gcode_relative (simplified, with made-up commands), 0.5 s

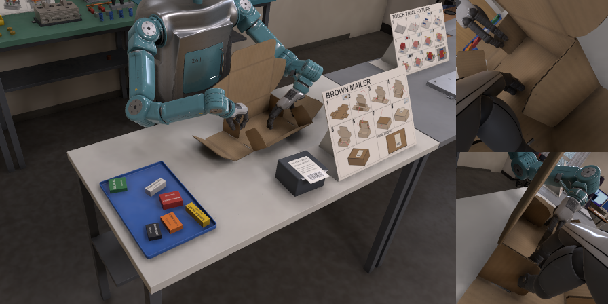R 480 -119 50, -15 18 -97, 8 98 17, 0, tips 15 38 124, 21 50 125, 2 52 125. L 515 105 6, -3 4 -100, 3 100 4, 96, tips 15 18 118, 18 -122 114, 1 -126 111. Base. Camera 1388 -1044 905, -57 56 -60, 67 74 6

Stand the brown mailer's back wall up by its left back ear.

T1 G91 G1 X0.7 Y-0.7 Z1.5 A0.1 B0.0 C0.3 S0.0
T2 G91 G1 X5.5 Y-3.8 Z27.7 A-2.5 B-1.2 C1.1 S96.0
T2 M100 (thumb) 0.0 -0.6 0.3
T2 M100 (index) -0.5 1.7 0.7
T2 M100 (middle) -0.1 0.9 1.0
